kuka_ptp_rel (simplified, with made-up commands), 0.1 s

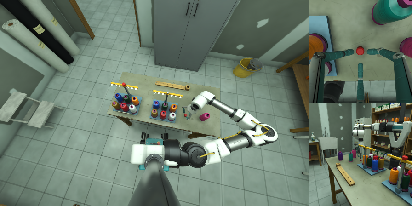R joints 102 78 -113 126 -97 78 -1, 347 -297 56, -1 0 -100, -65 -76 0, 40, tips 0 -26 199, 23 13 199, -22 13 199. Torso joints 334. Base. Camera 74 -9 1033, 36 2 -93, 3 -100 -1

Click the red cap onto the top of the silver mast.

PTP_REL {A1 0.05, A2 0.08, A3 -0.09, A4 0.02, A5 -0.04, A6 -0.03, A7 -0.05}
GRIP(39.9)
